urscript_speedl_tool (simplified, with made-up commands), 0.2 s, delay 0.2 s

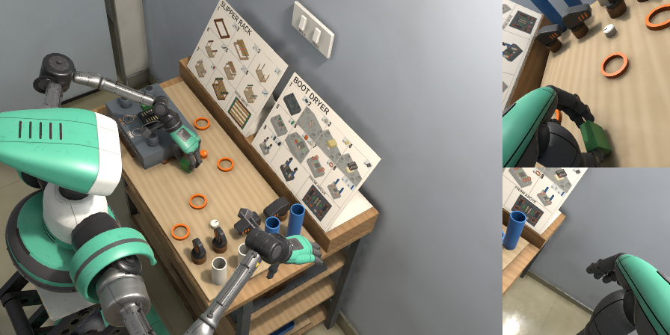R 160 1273 737, 0 100 0, 84 0 54, 96, tips 15 -12 123, 21 106 124, 4 106 125, -13 107 122, -28 104 102. L -141 1560 1283, 0 100 0, -83 0 56, 36, tips 15 -21 124, 24 -71 125, 7 -71 125, -10 -40 63, -21 -39 57. Base. Camera 2378, 4 77 63, 100 -5 0

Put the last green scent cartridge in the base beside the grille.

right: speedl(in_tool([0.000, 0.000, 0.000, 0.00, 0.00, 0.00]), a=5)
right: rq_move(0)
right: set_thumb([0.000, 0.000, 0.000])
right: set_index([0.000, 0.000, 0.000])
right: set_middle([0.000, 0.000, 0.000])
right: set_ring([0.000, 0.000, 0.000])
right: set_little([0.000, 0.000, 0.000])
left: speedl(in_tool([-0.010, 0.018, -0.118, 0.00, 0.00, -0.54]), a=5)
left: rq_move(201)
left: set_thumb([0.000, 0.000, 0.000])
left: set_index([0.000, 0.000, 0.000])
left: set_middle([0.002, 0.005, -0.005])
left: set_ring([0.000, 0.000, -0.009])
left: set_little([-0.002, 0.001, -0.008])
set_base([0.000, 0.000, 0.00])
